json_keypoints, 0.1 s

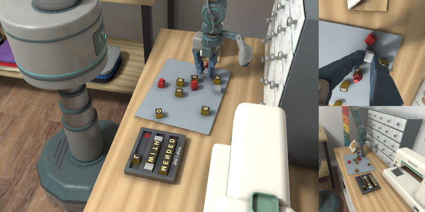R 560 -80 794, 1 0 -100, 93 -38 1, 19. Camera 489 -1059 1581, -8 71 -70, 100 9 -2
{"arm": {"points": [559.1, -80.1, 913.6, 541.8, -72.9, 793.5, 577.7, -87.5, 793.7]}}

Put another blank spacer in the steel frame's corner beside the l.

{"arm": {"points": [558.7, -80.4, 941.3, 550.0, -76.6, 821.3, 568.5, -84.4, 821.4]}}
